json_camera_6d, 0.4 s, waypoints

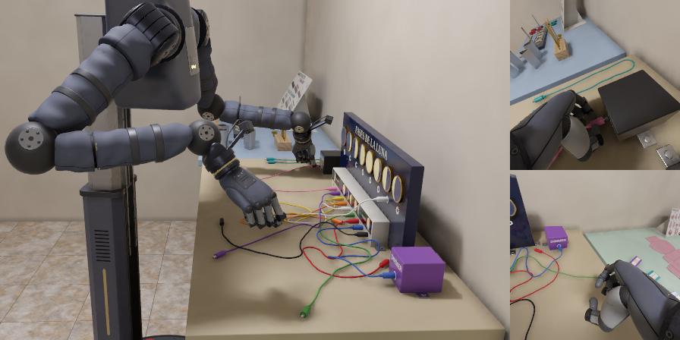R 23 113 1058, 22 83 51, 72 22 -66, 10, tips 17 29 107, 18 65 107, 7 43 74, -10 40 66, -21 39 59. L 216 -7 1888, 30 93 22, 11 20 -98, 0, tips 18 -35 106, 19 -56 109, 6 -45 63, -10 -42 56, -22 -42 51. Base. Camera 558, 2 -96 -30
{"right": {"position": [0.023, 0.113, 1.058], "rotation": [0.664, -0.511, 0.546, 0.715, 0.222, -0.663], "gripper": 0.010, "thumb": [0.017, 0.029, 0.107], "index": [0.018, 0.065, 0.107], "middle": [0.007, 0.043, 0.074], "ring": [-0.010, 0.040, 0.066], "little": [-0.021, 0.039, 0.059]}, "left": {"position": [0.216, -0.007, 1.888], "rotation": [0.949, -0.312, 0.040, 0.106, 0.195, -0.975], "gripper": 0.000, "thumb": [0.018, -0.035, 0.106], "index": [0.019, -0.056, 0.109], "middle": [0.006, -0.045, 0.063], "ring": [-0.010, -0.042, 0.056], "little": [-0.022, -0.042, 0.051]}, "base": [0.000, 0.000, 0.000]}

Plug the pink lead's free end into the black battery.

{"right": {"position": [0.024, 0.113, 1.058], "rotation": [0.664, -0.511, 0.546, 0.715, 0.222, -0.663], "gripper": 0.010, "thumb": [0.017, 0.029, 0.107], "index": [0.018, 0.065, 0.107], "middle": [0.007, 0.043, 0.073], "ring": [-0.010, 0.040, 0.066], "little": [-0.021, 0.039, 0.058]}, "left": {"position": [0.228, -0.007, 1.889], "rotation": [0.940, -0.328, 0.096, 0.167, 0.194, -0.967], "gripper": 0.000, "thumb": [0.021, -0.058, 0.090], "index": [0.025, -0.032, 0.087], "middle": [0.006, -0.045, 0.063], "ring": [-0.011, -0.042, 0.056], "little": [-0.022, -0.042, 0.051]}, "base": [0.000, 0.000, 0.000]}
